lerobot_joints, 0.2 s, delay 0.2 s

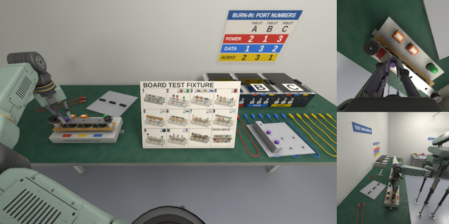R joints -75 102 85 58 83 100 155, 680 465 120, 1 1 -100, 66 -75 0, 15. Torso joints 618. Base. Head 0 41. Camera 241 0 535, 75 0 -66, 0 -100 0
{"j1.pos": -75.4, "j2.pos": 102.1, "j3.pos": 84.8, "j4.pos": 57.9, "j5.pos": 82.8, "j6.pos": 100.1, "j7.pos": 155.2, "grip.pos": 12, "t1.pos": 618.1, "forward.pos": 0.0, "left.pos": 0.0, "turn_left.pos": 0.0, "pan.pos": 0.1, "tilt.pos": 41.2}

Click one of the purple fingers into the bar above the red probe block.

{"j1.pos": -75.1, "j2.pos": 102.3, "j3.pos": 84.8, "j4.pos": 57.5, "j5.pos": 82.7, "j6.pos": 100.4, "j7.pos": 155.4, "grip.pos": 25, "t1.pos": 618.6, "forward.pos": 0.0, "left.pos": -0.1, "turn_left.pos": 0.0, "pan.pos": 0.1, "tilt.pos": 41.2}
